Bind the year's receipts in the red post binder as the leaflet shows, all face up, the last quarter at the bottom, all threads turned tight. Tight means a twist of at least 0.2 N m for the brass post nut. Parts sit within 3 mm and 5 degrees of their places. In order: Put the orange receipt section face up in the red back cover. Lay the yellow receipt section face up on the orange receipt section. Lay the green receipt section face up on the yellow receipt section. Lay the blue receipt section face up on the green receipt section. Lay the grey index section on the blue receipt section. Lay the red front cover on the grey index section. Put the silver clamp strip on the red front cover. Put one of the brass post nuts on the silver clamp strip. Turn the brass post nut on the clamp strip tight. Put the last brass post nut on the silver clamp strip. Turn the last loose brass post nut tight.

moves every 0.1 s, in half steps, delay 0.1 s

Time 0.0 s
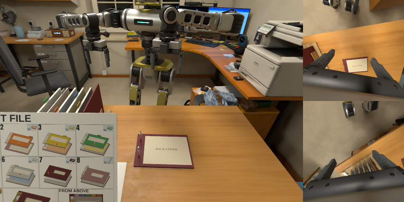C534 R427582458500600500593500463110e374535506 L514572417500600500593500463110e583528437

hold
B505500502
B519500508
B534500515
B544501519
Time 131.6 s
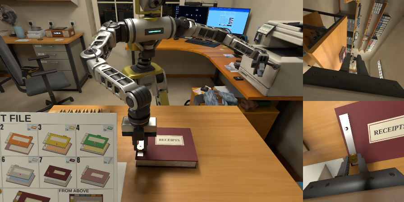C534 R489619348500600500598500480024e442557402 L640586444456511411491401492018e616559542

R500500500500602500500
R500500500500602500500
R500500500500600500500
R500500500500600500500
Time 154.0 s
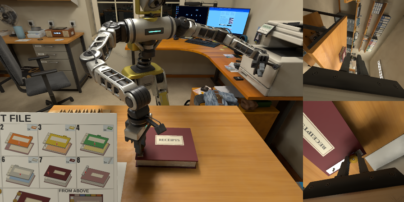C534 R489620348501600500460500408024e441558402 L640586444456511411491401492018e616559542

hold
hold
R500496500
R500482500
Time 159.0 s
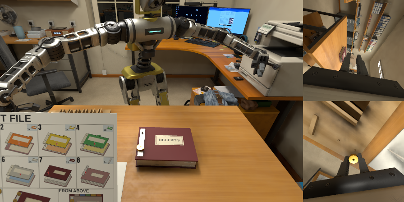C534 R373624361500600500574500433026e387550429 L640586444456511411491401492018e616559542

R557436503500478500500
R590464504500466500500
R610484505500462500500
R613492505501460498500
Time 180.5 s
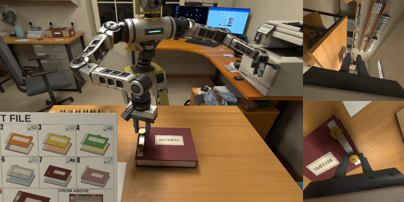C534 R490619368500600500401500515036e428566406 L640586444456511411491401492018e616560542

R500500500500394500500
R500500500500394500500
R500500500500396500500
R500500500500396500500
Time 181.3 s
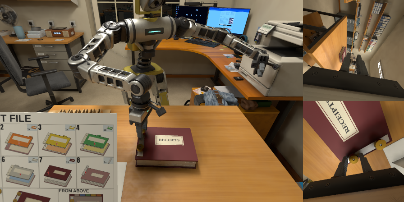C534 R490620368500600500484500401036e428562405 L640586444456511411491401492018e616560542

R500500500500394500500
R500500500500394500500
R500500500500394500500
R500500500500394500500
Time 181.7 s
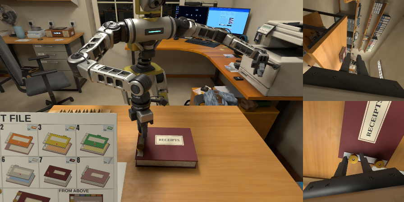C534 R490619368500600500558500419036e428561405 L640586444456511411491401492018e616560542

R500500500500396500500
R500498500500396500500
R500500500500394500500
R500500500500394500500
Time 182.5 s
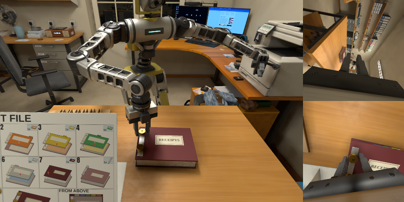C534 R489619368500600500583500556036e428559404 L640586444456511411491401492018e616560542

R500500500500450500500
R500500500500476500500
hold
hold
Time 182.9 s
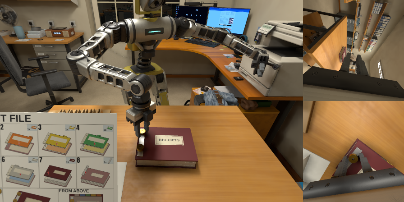C534 R490619368500600500568500574036e427559404 L640586444456511411491401492018e616560542

R500500500500516500464
R500500500500536500500
R500500500500566500500
R500500500500590500500e500498500
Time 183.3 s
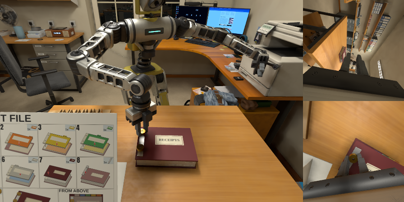C534 R489619368500600500585500553024e427559405 L640586444456511411491401492018e616560542

R500500500502602501500
R500500500502606501500
R502500501500606500500
R502500501500606500500
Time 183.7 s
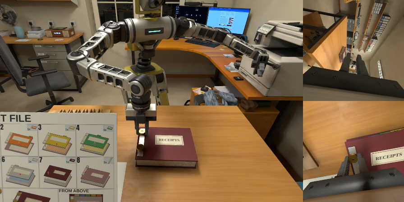C534 R489619368500600500598500480024e428559405 L640586444456511411491401492018e616560542

R502500501500606500500
R502500501500606500500
R502500501500604500500
R502500501500604500500
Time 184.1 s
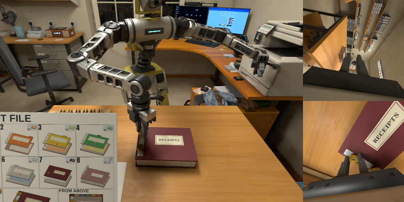C534 R489619368500600500556500417024e427561405 L640586444456511411491401492018e616560542

R503500500500606500500
R503500500500606500500
R503500500500606500500
R503500500500606500500
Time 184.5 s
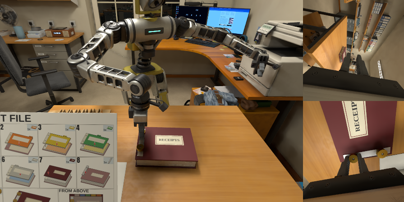C534 R489619368500600500482500402024e427562405 L640586444456511411491401492018e616560542

R503500500500606500500
R503500500500606500500
R501500498500606500500
R501500498500606500500
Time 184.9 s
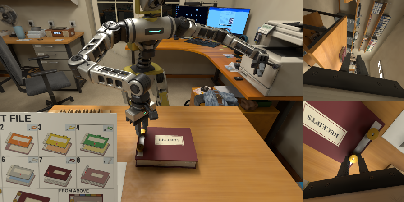C534 R489619368500600500418500443024e427564406 L640586444456511411491401492018e616560542

R501500498500606500500
R501500498500606500500
R501500498500606500500
R501500498500606500500
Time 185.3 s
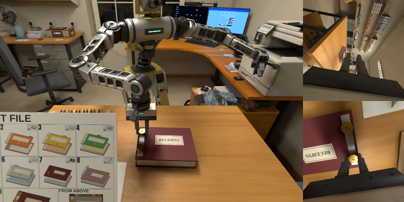C534 R489620368500600500401500517024e428566406 L640586444456511411491401492018e616560542

R501500498500606500500e503502500
R501500498500606500500
R500500497500606500500
R500500497500606500500
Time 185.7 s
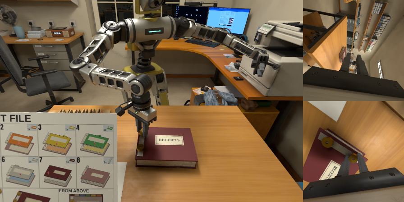C534 R490620368500600500442500581024e428567406 L640586444456511411491401492018e616560542

R500498497500606500500
R498498499500600500500
R500498500500578500500
R500498500500548500512
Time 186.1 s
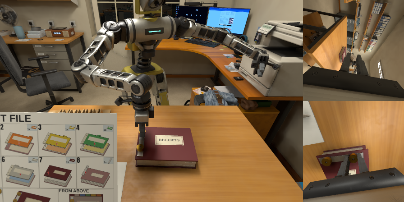C534 R490620368499600500507500600024e429569407 L640586444456511411491401492018e616560542

R500500500500510500500
R500502500500474500500
R500502500500436500500
R498500499500408500500
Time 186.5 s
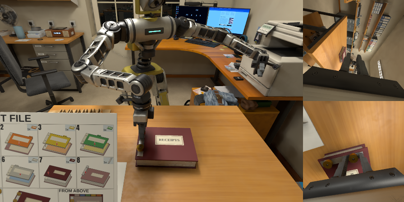C534 R490620368500600500492500600036e429569407 L640586444456511411491401492018e616560542

R500500500500396500500
R500500500500396500500
R500500500500396500500
R500500500500394500500
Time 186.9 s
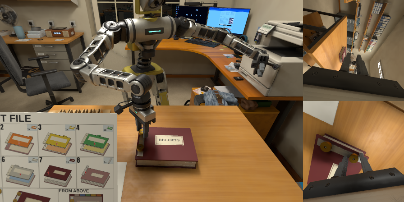C534 R490620368500600500426500567036e428566406 L640586444456511411491401492018e616560542

R500500500500394500500
R500500500500394500500
R500500500500394500500
R500500500500394500500
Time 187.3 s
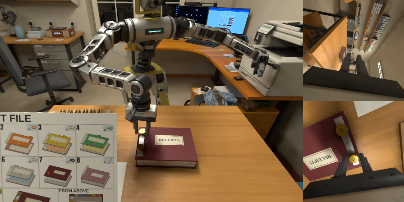C534 R490620368500600500400500495036e428565406 L640586444456511411491401492018e616560542

R500500500500394500500
R500500500500394500500
R500500500500394500500
R500500500500396500500
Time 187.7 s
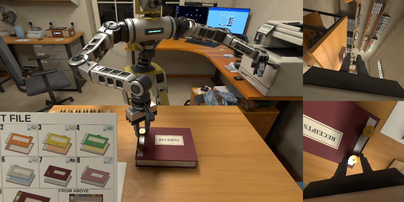C534 R490620368500600500433500426036e428563405 L640586444456511411491401492018e616560542

R500500500500396500500
R500500500501394498500
R500500500501394498500
R500500500500394500500
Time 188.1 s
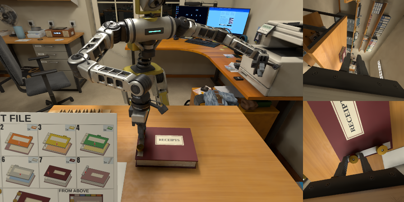C534 R490620368501600501504501400036e428562405 L640586444456511411491401492018e616560542

R500500500500394500500
R500500500500394500500
R500500500500394500500
R500498500500394500500
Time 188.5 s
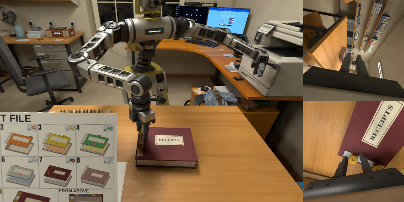C534 R490620368500600501573500432036e428560405 L640586444456511411491401492018e616560542

R500500500500394500500
R500500500500396500500
R500500500500396500500
R500500500500394500500
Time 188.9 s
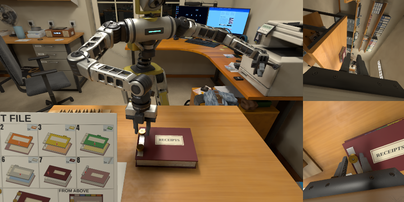C534 R490620368500600500600500502036e428559405 L640586444456511411491401492018e616560542

R500500500500394500500
R500500500500398500500
R500500500500422500500
R500500500500450500500
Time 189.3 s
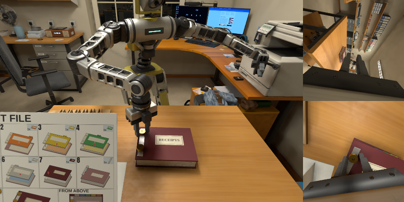C534 R490620368500600500575500566036e428558404 L640586444456511411491401492018e616560542

R500500500500476500500
R500500500500492500500
hold
hold
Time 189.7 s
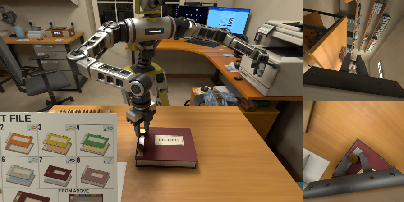C534 R490620368500600500567500574036e428558404 L640586444456511411491401492018e616560542

R500500500500516500464
R500500500500536500500
R499500502500568500500
R499500502500594500500
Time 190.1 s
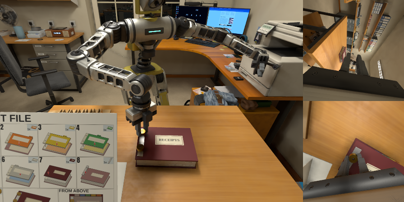C534 R490620368500600500585500553024e428559404 L640586444456511411491401492018e616560542

R499500502500606500500
R502500501500610500500
R502500501500610500500
R502500501500610500500
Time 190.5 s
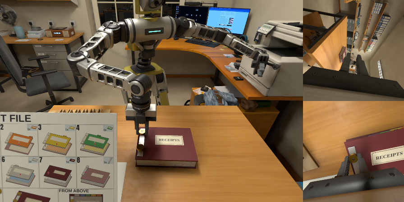C534 R489620368500600500597500477024e428560405 L640586444456511411491401492018e616560542

R502500501500610500500e500500500
R502500501500610500500
R502500501500608500500
R502500501500608500500
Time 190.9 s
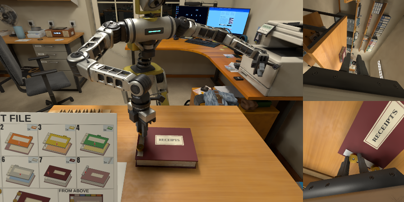C534 R489620368500600500551500414024e427561405 L640586444456511411491401492018e616560542

R503500500500610500500
R503500500500610500500
R503500500500610500500
R503500500500606500500
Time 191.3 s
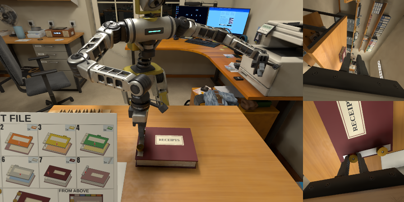C534 R489620368500600500473500404024e427562405 L640586444456511411491401492018e616560542

R503500500500580500500
R504500498500552500500
R503500497500526500500
hold
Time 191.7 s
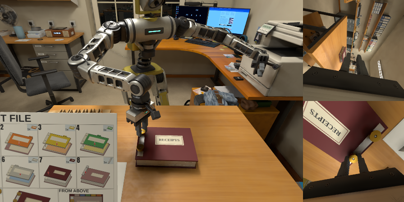C534 R489620368500600500436500424024e428563406 L640586444456511411491401492018e616560542

hold
R501500498498516499500
R501500498498534499500
R503500497500550500500
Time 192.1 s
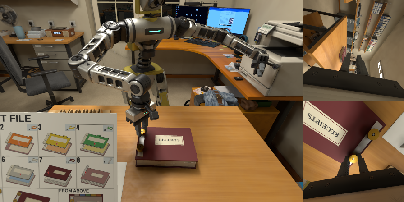C534 R489620368500600500427500432024e427563406 L640586444456511411491401492018e616560542

R503500497500564500500
R503500497498572499500
R501500498498572499500
R501500498498574499500
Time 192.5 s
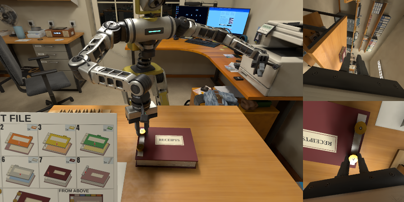C534 R489620368500600500404500473024e428564406 L640586444456511411491401492018e616560542

R501500498500570500500
R501500498500550500500
R498500499500530500500
R498500499500518500500
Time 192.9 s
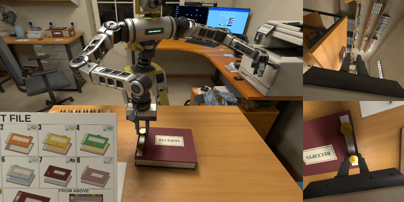C534 R490620368500600500400500508025e428565406 L640586444456511411491401492018e616560542

R498500499500514500500
R498500499500514500500
R498500499500512500500
R498500499500508500500
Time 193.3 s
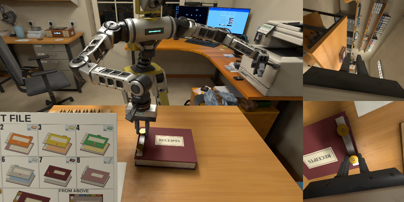C534 R490620368500600500401500516026e428565406 L640586444456511411491401492018e616560542

hold
hold
R497500500500502500519
hold
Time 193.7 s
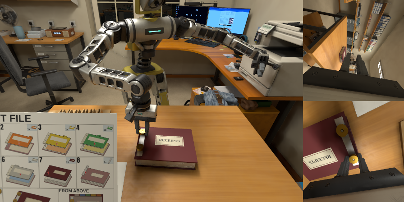C534 R489620368500600500402500517043e428565406 L640586444456511411491401492018e616560542

R502500501500502500500
hold
R500490500
R500470500
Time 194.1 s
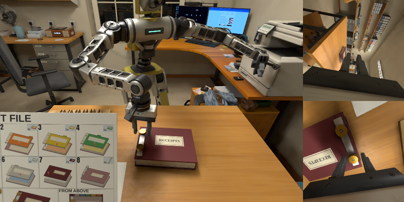C534 R489619368500600500402500518045e428565406 L640586444456511411491401492018e616560542

R501444506
R500420518
R499410538
R503414559
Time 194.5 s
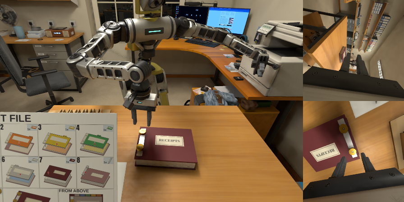C534 R489604372501600499402501518045e426560405 L640586444456511411491401492018e616560542

R502432564e486472498
R500450550e488472498
R499472530e493482499
R500490513e498488499
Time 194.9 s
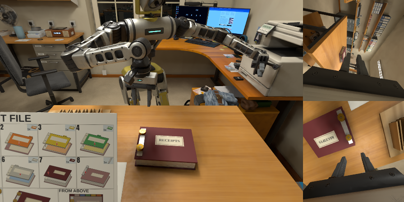C534 R489592383500600499402501518045e423555405 L640586444456511411491401492018e616560542

Re497496500
R500500500
hold
hold
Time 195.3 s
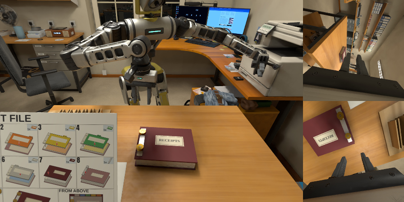C534 R489592383500600500402500518045e423554405 L640586444456511411491401492018e616560542

hold
hold
hold
hold
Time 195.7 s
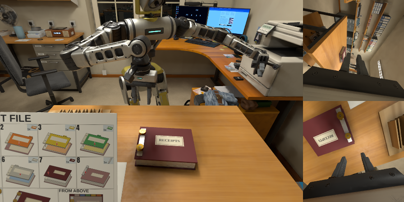C534 R489592383500600500402500518045e423554405 L640586444456511411491401492018e616560542

hold
hold
hold
hold
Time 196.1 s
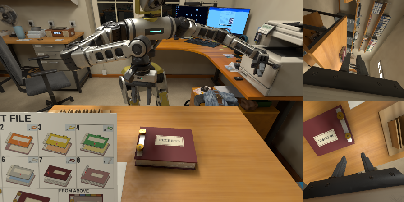C534 R489592383500600500402500518045e423554405 L640586444456511411491401492018e616560542

done
